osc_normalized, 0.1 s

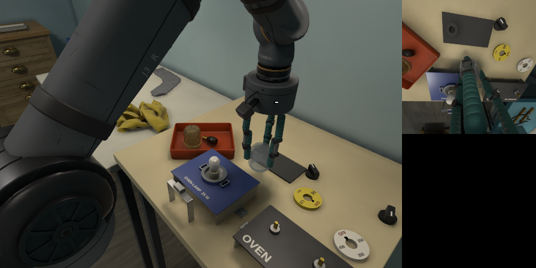R 632 85 90, 1 0 -100, 76 -65 1, 50. Camera 235 -182 474, 51 64 -58, 77 -63 -2

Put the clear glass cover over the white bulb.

[-0.038, 0.012, 0.136, -0.012, -0.010, 0.231, 0.27]
